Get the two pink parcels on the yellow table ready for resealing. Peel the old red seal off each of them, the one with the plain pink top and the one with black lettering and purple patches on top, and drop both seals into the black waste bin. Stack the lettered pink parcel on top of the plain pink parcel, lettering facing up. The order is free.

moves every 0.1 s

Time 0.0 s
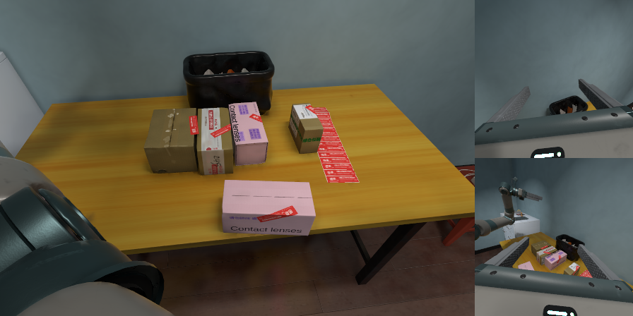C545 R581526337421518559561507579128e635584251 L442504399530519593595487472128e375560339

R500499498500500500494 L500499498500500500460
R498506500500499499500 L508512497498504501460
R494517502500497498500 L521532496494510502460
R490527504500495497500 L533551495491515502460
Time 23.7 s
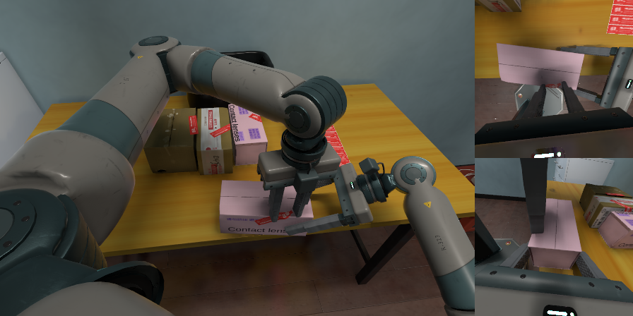C545 R528631336415553505506500600094e601625254 L525617324499600500597501522042e460560377

hold
L490505497499500504497
hold
hold
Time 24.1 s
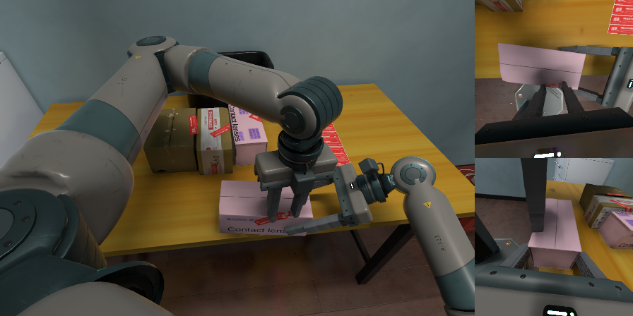C545 R528631335415553505506500600094e601625254 L524617324500600500597500522041e459560377

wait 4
L492504497
hold
L492503497
L492503497
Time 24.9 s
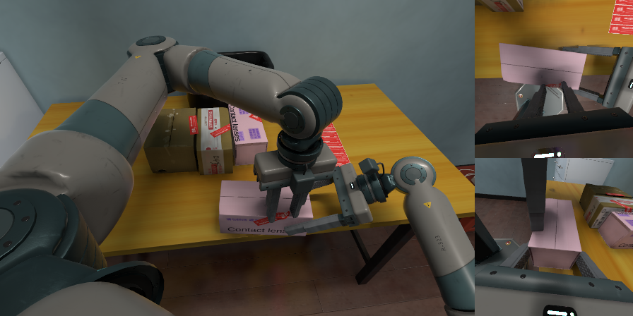C545 R528631335415553505506500600094e601625254 L524617324499600500597501522040e459560377

L491503497
L492503497
L492503497
hold
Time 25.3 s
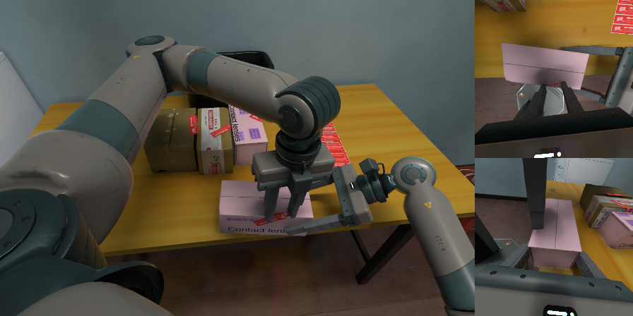C545 R528631335415553505506500600094e601625254 L523617324498600500597502522040e459559377

hold
L496503497499500503500
hold
hold
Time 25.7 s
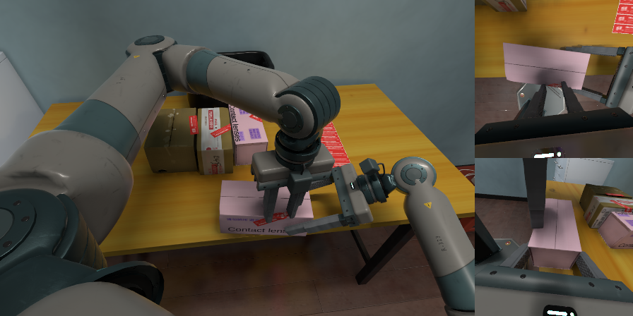C545 R529631335415553505506500600094e602625254 L522617324497600500597503523040e459559377

R500499499500500500500 L500499499500500500500
hold
hold
hold
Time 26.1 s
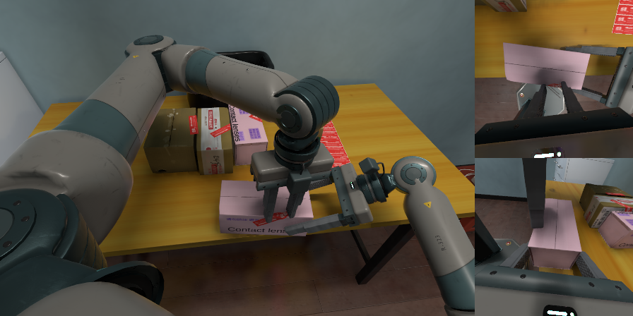C545 R528631335415553505506501600094e601625254 L522617324498600500597502523039e458559376

hold
L503495498500500500489
L506491498501500499500
L508487498501500498500
